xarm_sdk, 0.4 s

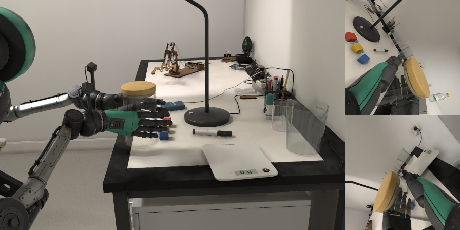R 418 269 157, 33 95 1, 92 -31 -25, 29, tips 56 103 75, 27 141 100, 5 153 102, -17 145 98, -40 125 83. L 424 241 162, 58 -82 1, -79 -56 24, 29, tips 57 -103 75, 27 -143 97, 4 -151 105, -18 -145 97, -40 -124 83. Camera 511 -743 503, 0 94 -35, 100 -2 -4
right.set_servo_cartesian([418.4, 269.0, 157.1, -87.6, -75.7, -21.3])
right.set_gripper_position(256)
right.move_thumb(55.7, 103.2, 75.1)
right.move_index(26.8, 140.9, 100.3)
right.move_middle(4.8, 153.3, 102.1)
right.move_ring(-17.5, 144.8, 97.7)
right.move_little(-40.2, 125.0, 82.5)
left.set_servo_cartesian([424.3, 241.3, 161.7, 88.3, -76.3, 37.0])
left.set_gripper_position(255)
left.move_thumb(56.6, -103.3, 74.8)
left.move_index(26.5, -143.4, 96.7)
left.move_middle(4.4, -150.8, 105.5)
left.move_ring(-17.9, -145.2, 97.4)
left.move_little(-39.6, -124.5, 83.0)

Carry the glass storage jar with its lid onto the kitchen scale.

right.set_servo_cartesian([492.3, 260.5, 172.5, -89.1, -76.2, -19.1])
right.set_gripper_position(282)
right.move_thumb(56.3, 100.0, 79.4)
right.move_index(27.1, 143.5, 96.9)
right.move_ring(-17.6, 144.1, 97.5)
right.move_little(-39.8, 120.6, 88.0)
left.set_servo_cartesian([502.0, 220.3, 174.5, 90.9, -76.3, 34.5])
left.set_gripper_position(268)
left.move_thumb(55.6, -102.3, 77.8)
left.move_index(26.5, -143.5, 96.6)
left.move_middle(4.4, -153.9, 100.9)
left.move_ring(-17.9, -144.6, 96.9)
left.move_little(-39.4, -123.1, 85.7)
